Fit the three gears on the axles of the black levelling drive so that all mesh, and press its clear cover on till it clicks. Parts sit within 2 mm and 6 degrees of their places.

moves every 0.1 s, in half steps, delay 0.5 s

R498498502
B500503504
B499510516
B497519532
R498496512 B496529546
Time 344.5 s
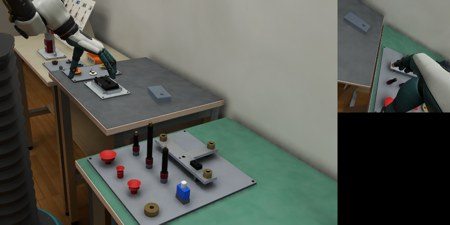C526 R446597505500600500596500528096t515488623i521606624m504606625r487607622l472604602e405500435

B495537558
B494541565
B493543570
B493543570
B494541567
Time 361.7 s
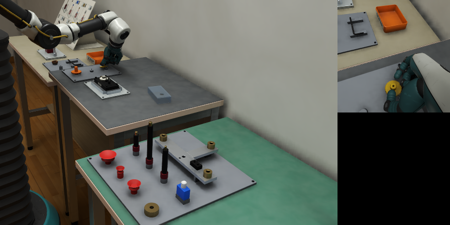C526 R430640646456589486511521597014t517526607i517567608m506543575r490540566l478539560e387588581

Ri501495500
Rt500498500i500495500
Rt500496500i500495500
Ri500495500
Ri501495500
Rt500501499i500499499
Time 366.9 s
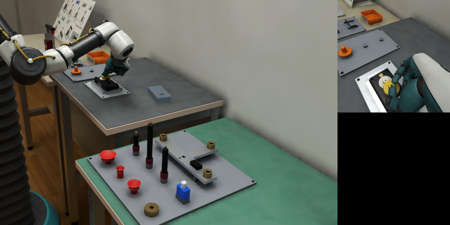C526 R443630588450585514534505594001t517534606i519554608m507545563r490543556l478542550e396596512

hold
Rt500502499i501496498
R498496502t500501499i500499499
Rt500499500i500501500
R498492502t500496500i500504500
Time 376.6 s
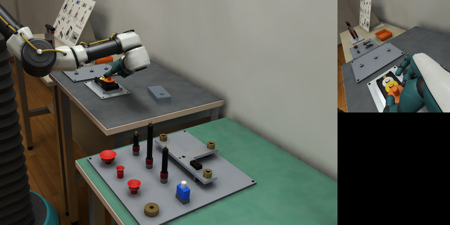C526 R447623582427563525530497595031t515515609i516578608m507544567r490540559l479540554e404589513

R565498480490534488500r500500502
R567498480490536488500r500500502l501500501
R568500482488536488500
R568502484488536490500
R566506484488536490500l500499501
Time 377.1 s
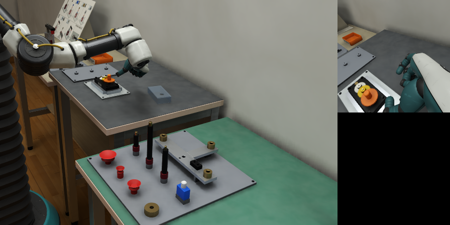C526 R464622578444573540557498582031t516515608i516579608m507543574r490540564l478540558e405584505

R562514484486534492500
R554520488486532494500
R536522493490526494500
R518518497494518496500
R504510498496508498500
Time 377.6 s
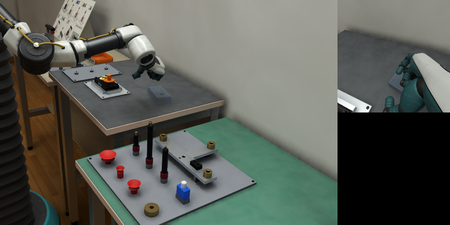C526 R484623573465581547580499561031t516515608i516579608m506543574r490540566l479540559e406583506

hold
R498498500
hold
hold
Ri500500501
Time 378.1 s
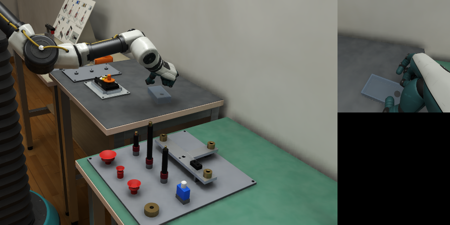C526 R497628570481587546592500539031t516515608i516579608m506543574r490540566l478539560e406586513

Rt500499504i500503506m500500504
Rt502492512i501511514m499505523
Rt500482515i504520515m498529544
Rt498477511i505521509m497554544
Rt499482505i505511504m500557528
Rt500490500i504502501m503535507
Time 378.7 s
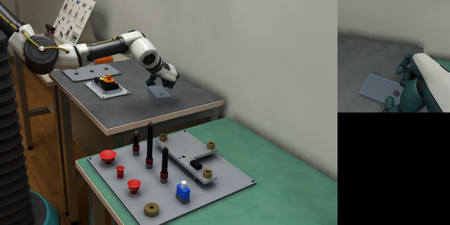C526 R497629570482587545592499538032t516515608i516579608m506543574r490540566l478539560e406587514

Rt500496499i503502500m503516500
hold
Rt499499500
hold
hold
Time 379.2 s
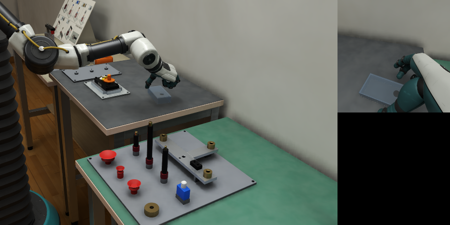C526 R497629570482587545592500538090t515492624i521604624m504590625r490540566l478539560e406587514

R494514510t500511501i500495501m500494500
R491532520t500517501i500488501m500488500
R493540518t500515501i500487501m500488500
R496532506498500500500t500506500i500488500m500488500
R498518500t500503500i500496500m500495500
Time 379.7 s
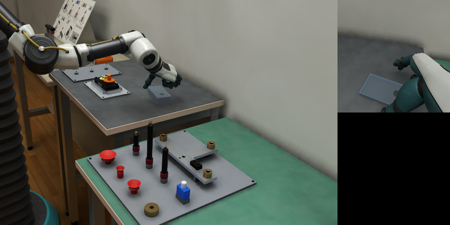C526 R497629570482587545592500538096t515487623i524606624m507606625r490540566l478539560e406587514

Ri500501500m499500500
R496498500t500508500i500499500m500499500r500500499l500500499
Rt500501500m500498500r500501500
Rt500507500i500497500m500496500r500500499
Rt500497500m500498500r500500501l501500500
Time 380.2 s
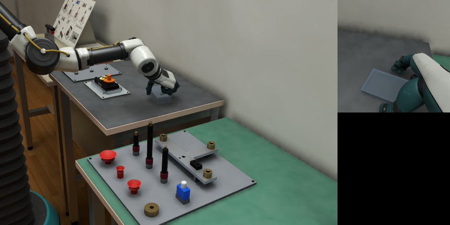C526 R496637573481588544592500538072t515503624i523590626m506591625r490540566l478539560e405589518

hold
hold
hold
R496494500
hold
hold
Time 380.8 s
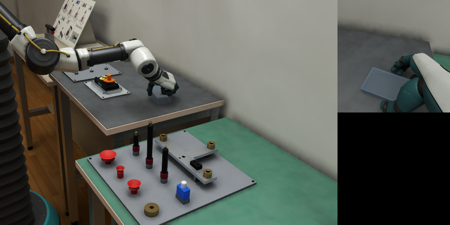C526 R496638573481588544592500538064t515510624i523589626m506588625r490540566l478539559e405589519

hold
Rt500512500i500489500m500488500
R498498502
R498500502t500510500i500490500m500494500
Rt501511499i500497500m500496499r500500499
R496500500t502529494i499490498m500488496r500500497l500500498
Rt504544486i498481496m499480493
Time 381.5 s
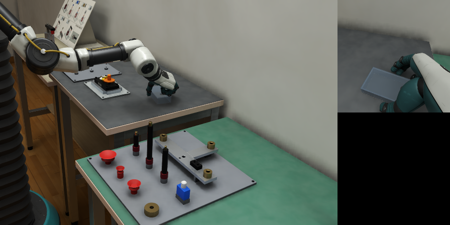C526 R496638573481588544592500538067t515506624i523588626m506588625r490540566l479539559e405590519

Rt503543486i498480496m499479494r500500497l501500497
Rt503545484i498476495m499476493r500500497l501501497
R498492500t503541487i499478496m500477494r500500497
R496468500t502537489i499481497m500480495r500500497l500500498
R494436502500498500500t502530493i499485498m500484497r500500497l500500498
R478410507500494500500t501523495i499489498m499488497l500500498
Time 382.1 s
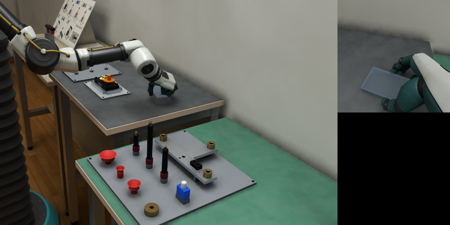C526 R496638573482588544592500538050t516515624i524580625m506580625r490540564l479539558e405590519

R456404513500490500500t501516497i499492499m499490498r500501497l500501498
R427426520500490500500t500512498i499494499m500492498l500501498
R405454527502490500500t500512499
R393476529502488502500t501518498i499491500m500490498r499501499l500501499
R391486531500488502500t502529494i499487499m499486497r499502499
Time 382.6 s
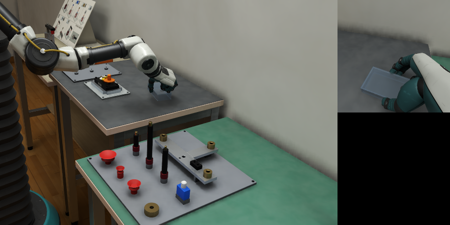C526 R496632573481588544592500539050t515515624i524580625m507580625r490540560l479539554e406589517

R391494533500488500500t504540488i499481497m499480494
R391498533500488500500t504540488
R391498531500488502500
R399502531500490502500t503536490i498482497m500481495r500501499l500501500
R425520524502492502500t502531492i499485497m500484496
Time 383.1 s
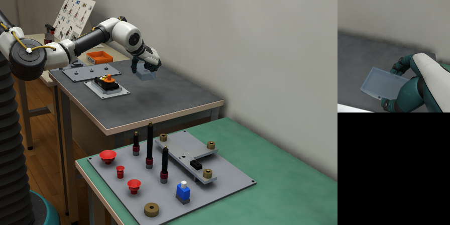C526 R477617578478588543589500546051t515513624i523580625m507580625r490541557l479541552e400587500

R454536515t501525495i499488498m500487497
R480538507t501520497i499490499m499489498
R494528504t501517497i499492499m499491498
R500514502t501516498i499493500
Rt501517497i500492499
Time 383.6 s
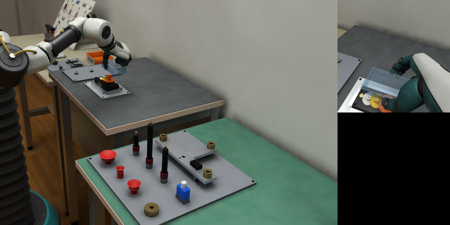C526 R449616585474588540584500555049t515515624i524580626m506580625r490543556l478541551e389590492

Rt502524495i499489498m500487497
Rt503533492i499484497m500483496
Rt503536490i499483497m500481495
Rt503537490i499482497
Rt503536490
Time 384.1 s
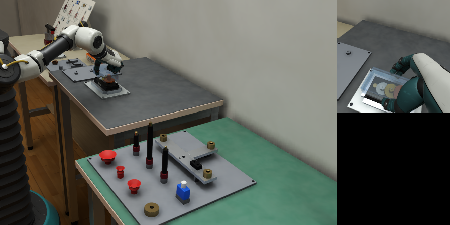C526 R443624587472587540583500556051t515514624i523580626m506580625r490543556l478542551e382596495

R502498504t503534491i498484497m499482495
Rt502530493i498486498m499485496
Rt502526495i499488499m499487497
Rt502522496i499490499m499488498
Rt501520497m500489498
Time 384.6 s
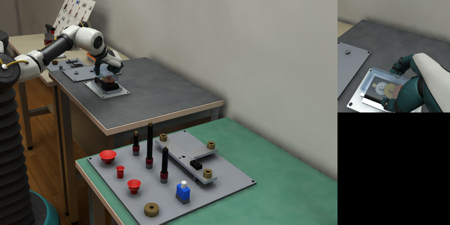C526 R443624587472587540583500556050t515515624i524579625m507579625r490543556l478542551e382596494

R498498502498500500500t501519497i499491499
R498502502496500500500t501520497
R500504502t501525495i499488498m499487497
R500506502t502530493i499486498m499485496
R500506500t502532492i499485497m499483495
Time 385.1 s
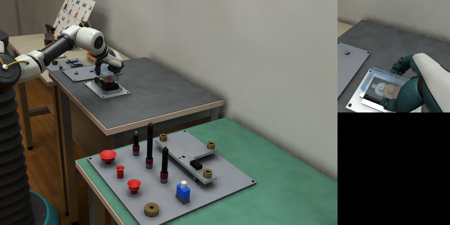C526 R443625587472587540583500556050t515514624i524580626m506580625r490543556l478542551e382596495

R498506500t502533492
R498506502i499485498
R498506502t502531493m500484496
R498506502t502530493i499486498m500485496
R498506502t502528494i499487498m500486496
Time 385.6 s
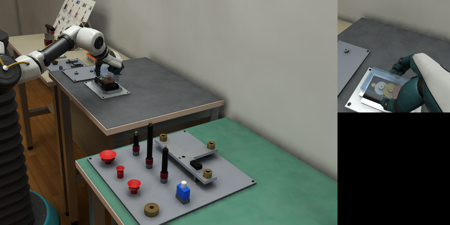C526 R443626587472588539583501556050t515514624i523579625m506579626r490543556l478542551e382598497

R498504502t501526495i499488499m500487497
Rt501525495i499489499
R498498502498500500500
Rt501524495m500488497
hold
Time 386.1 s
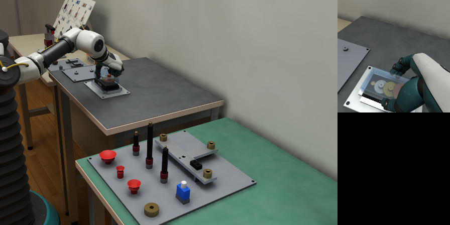C526 R443628587472588539583501556050t515514624i523579625m506579625r490543556l478542551e381598497

hold
R500502500t503536490i499483497m499481495
R500506502t504546484i498477495m499477492
R498510502m499476492
R498514502t504547483i498477495
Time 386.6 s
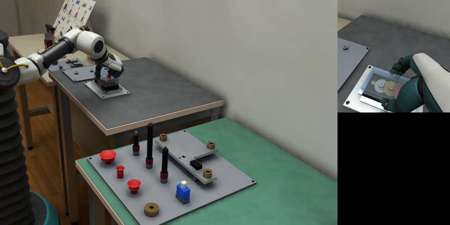C526 R443629587472588538583501556050t515514624i523580626m506579625r490543556l478542551e380599498

R498518500
R498522500
R498526500498500502500
R498530502t503545485i498478495m499477493
R498534502t503544486m499478494
R502500504500500500500t502543486i498479496
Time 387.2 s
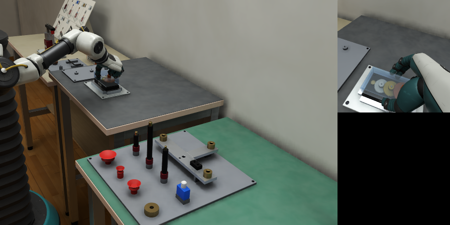C526 R443629587473588539583500556049t515515624i523579625m506579625r490543556l478542551e380599498

R500498504498500502500
hold
hold
hold
R498502502
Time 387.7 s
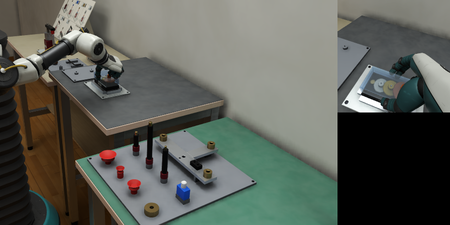C526 R444630587473588539582499557049t517514624i525578625m507578625r490543556l478542551e380600499

R500498502t503542487i498480496m499479494
hold
hold
hold
Rt503540488i498481496m499480494
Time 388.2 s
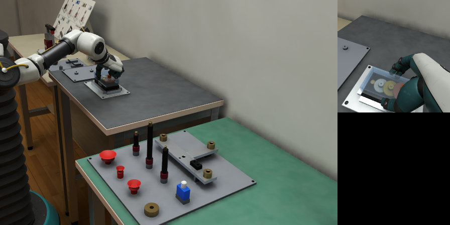C526 R444629587473588539582500557049t516514624i524579625m507578625r490543556l478542551e380599498

Rt501520497i499491499m499490498
Rt500499500i500501500m500500501
Rt500498500i500502500m500502500
R498498502t500496500i500505500m500504500
Rt500489499i500512500m500512499r500498502l500499502
Rt499489499m500512499r500497504l500499503
Rt499494500i500504500m500506500r500498507l501498505
Rt499501500l500499503
R498486502r500499504l501498504
R496466500498500500500m499499500r500500502
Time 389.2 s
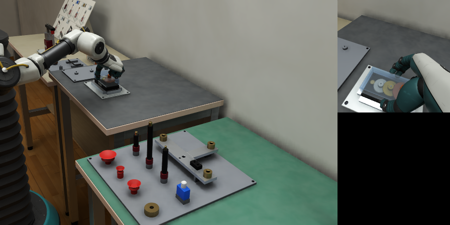C526 R444629587472588539582501557057t517510624i524582625m507582626r490543556l478542551e380599498

R490444498r500500502l501499503
R482428499r500500502
R470430497r500500502
R458446495l500500501
R454462495
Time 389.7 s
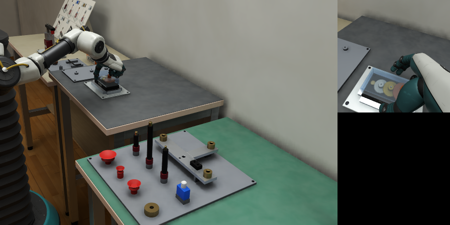C526 R444628587472588539582501557070t515504624i524589625m507590625r490540563l478539557e381599498

R460474497
R474484499
R488492502
hold
hold
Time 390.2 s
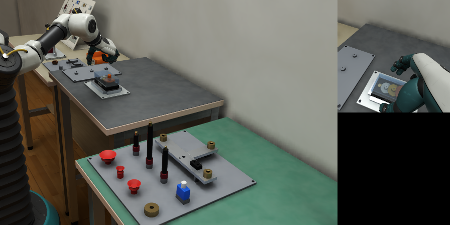C526 R437613585473588538582501557070t515504624i524589625m506589625r490540566l479539559e387588487

hold
hold
hold
R500500504
hold
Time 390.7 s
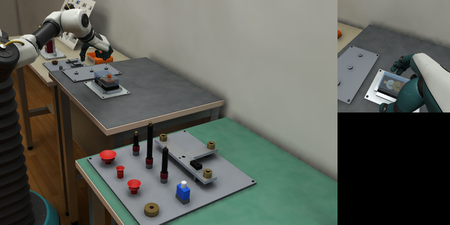C526 R432610585472588538582501557070t515504624i524589625m506589625r490540566l478539560e388580481

hold
R498498504
hold
hold
hold
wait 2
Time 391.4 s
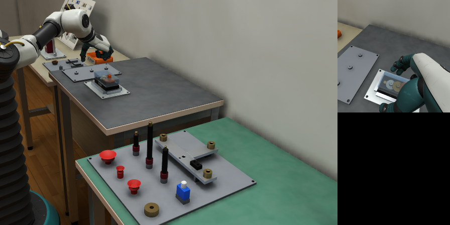C526 R432610585472588538582501557070t515504624i524589625m506589625r490540566l478539560e388581481

hold
hold
hold
hold
hold
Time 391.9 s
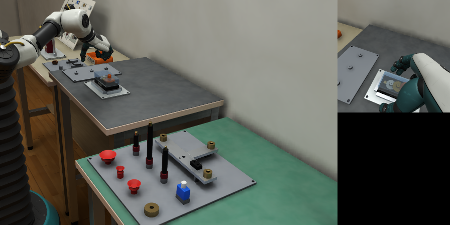C526 R432610585472588538582501557070t515504624i524589625m506589625r490540566l478539560e388581481

hold
hold
hold
hold
hold
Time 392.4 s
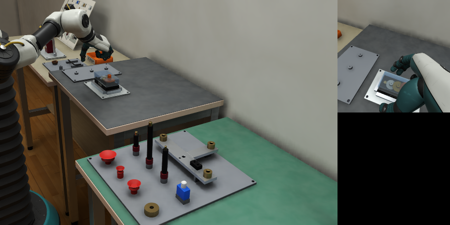C526 R432610585472588538582501557070t515504624i524589625m506589625r490540566l478539560e388581481

done
